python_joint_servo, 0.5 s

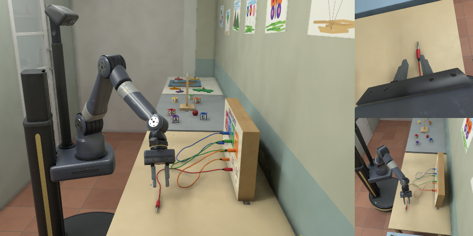R joints 61 41 79 -37 37 64, 277 -556 70, -10 -57 -82, -99 16 0, 34. Torso joints 378. Base. Camera 21 -1516 612, 30 91 -29, 95 -31 1
arm.servo_j([1.064, 0.711, 1.386, -0.642, 0.646, 1.113])
arm.gripper.move(0.034)
torso.move(0.378)
base.move(0.000, 0.000, 0.000)

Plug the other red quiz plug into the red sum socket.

arm.servo_j([1.068, 0.791, 1.342, -0.721, 0.693, 1.316])
